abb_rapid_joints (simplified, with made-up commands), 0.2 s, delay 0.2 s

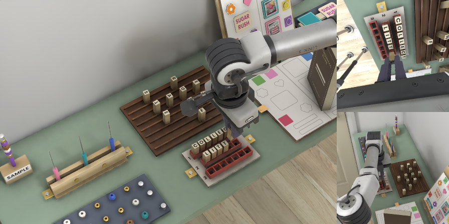R joints 50 105 -88 114 -78 93 -17, 673 32 831, -2 -14 -99, 99 -16 0, 11. Torso joints 497. Camera 247 573 1769, 46 -40 -79, -67 -74 -2
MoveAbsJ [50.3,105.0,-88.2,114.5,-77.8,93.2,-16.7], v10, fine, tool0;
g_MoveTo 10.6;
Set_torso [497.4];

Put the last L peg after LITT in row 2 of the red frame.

MoveAbsJ [50.1,103.0,-90.2,115.4,-80.9,92.1,-15.6], v80, fine, tool0;
g_MoveTo 6.6;
